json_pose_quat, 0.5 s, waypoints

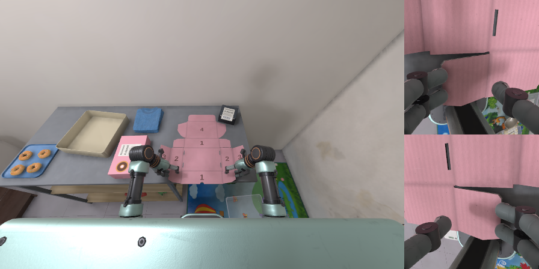R 369 -152 54, 0 35 -93, 0 -93 -35, 43, tips 0 -29 146, 12 31 147, -12 31 147. L 369 167 53, 0 -36 -93, 0 -93 36, 44, tips 0 29 145, 12 -32 147, -12 -32 147. Base. Head 0 55. Camera 122 14 761, 58 -1 -82, 0 -100 1
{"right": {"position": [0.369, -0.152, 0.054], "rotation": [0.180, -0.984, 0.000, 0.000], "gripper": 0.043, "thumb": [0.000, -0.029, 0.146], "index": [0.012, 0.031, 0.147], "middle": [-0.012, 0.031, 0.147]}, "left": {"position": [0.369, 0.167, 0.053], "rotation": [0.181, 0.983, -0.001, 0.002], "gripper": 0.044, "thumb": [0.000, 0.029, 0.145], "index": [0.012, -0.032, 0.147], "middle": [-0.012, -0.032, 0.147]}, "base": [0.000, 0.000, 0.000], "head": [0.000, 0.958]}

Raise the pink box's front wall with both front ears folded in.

{"right": {"position": [0.369, -0.117, 0.090], "rotation": [0.247, -0.969, -0.002, -0.015], "gripper": 0.036, "index": [0.012, 0.023, 0.146], "middle": [-0.012, 0.022, 0.146]}, "left": {"position": [0.369, 0.133, 0.089], "rotation": [0.245, 0.969, -0.007, 0.018], "gripper": 0.035, "index": [0.012, -0.023, 0.145], "middle": [-0.012, -0.023, 0.145]}}
